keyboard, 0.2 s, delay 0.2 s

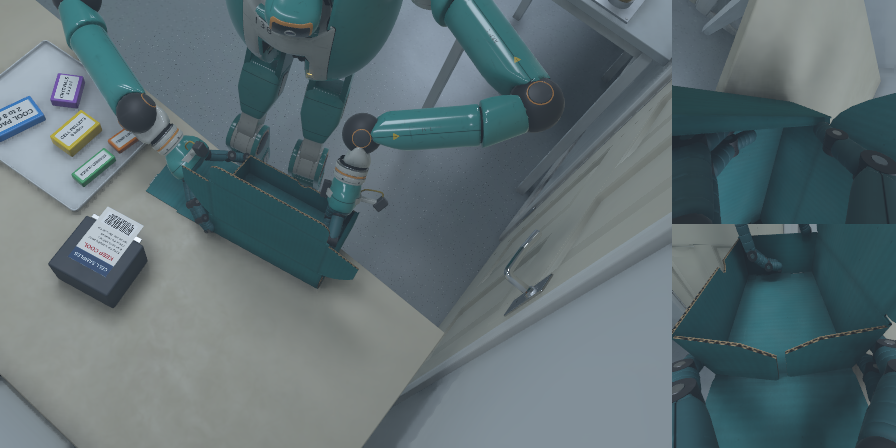R -27 1083 561, 77 50 -40, -46 -1 -89, 126, tips 0 -86 138, 12 85 140, -12 82 142. L 161 1053 447, -15 76 -63, -16 -65 -75, 60, tips 0 40 145, 12 -39 147, -12 -37 146. Base. Camera 1963, 15 89 42, 99 -17 0

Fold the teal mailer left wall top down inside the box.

R> x1 thumb 0 -3 -1 index 0 -4 2 middle 0 5 -1 L> f1 x15 thumb 0 -1 0 index 0 1 0
